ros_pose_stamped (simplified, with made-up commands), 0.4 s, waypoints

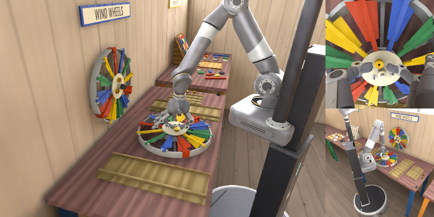R 379 272 879, 3 1 -100, 75 66 3, 33, tips 0 -29 157, 30 121 160, 0 27 160, -30 121 160. Base. Camera -291 1059 1520, 63 -63 -46, -70 -71 2
pose: {position: {x: 0.3790, y: 0.2723, z: 0.8788}, orientation: {x: 0.412, y: 0.911, z: 0.012, w: 0.009}}
gripper: {position: 0.0333}
thumb: {thumb_x: 0.0000, thumb_y: -0.0294, thumb_z: 0.1573}
index: {index_x: 0.0303, index_y: 0.1208, index_z: 0.1604}
middle: {middle_x: 0.0000, middle_y: 0.0273, middle_z: 0.1604}
ring: {ring_x: -0.0303, ring_y: 0.1214, ring_z: 0.1600}
base: {forward: 0.0000, left: 0.0000, turn_left: 0.000}

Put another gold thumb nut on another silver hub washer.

pose: {position: {x: 0.3997, y: 0.2429, z: 0.9159}, orientation: {x: 0.418, y: 0.908, z: 0.013, w: 0.008}}
gripper: {position: 0.0332}
thumb: {thumb_x: 0.0000, thumb_y: -0.0296, thumb_z: 0.1577}
index: {index_x: 0.0303, index_y: 0.1238, index_z: 0.1575}
middle: {middle_x: 0.0000, middle_y: 0.0272, middle_z: 0.1602}
ring: {ring_x: -0.0303, ring_y: 0.1235, ring_z: 0.1580}
base: {forward: -0.0001, left: 0.0000, turn_left: 0.000}
